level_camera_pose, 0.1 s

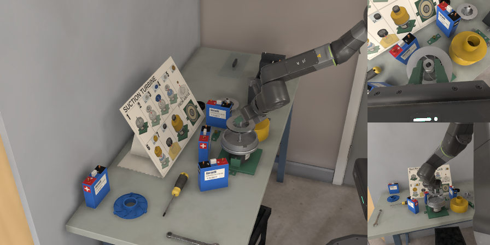R 179 944 1373, -40 75 53, 80 0 60, 23. Camera 1129, -2 57 82, 100 3 0
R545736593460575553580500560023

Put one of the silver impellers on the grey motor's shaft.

R545737593460575553580500560013
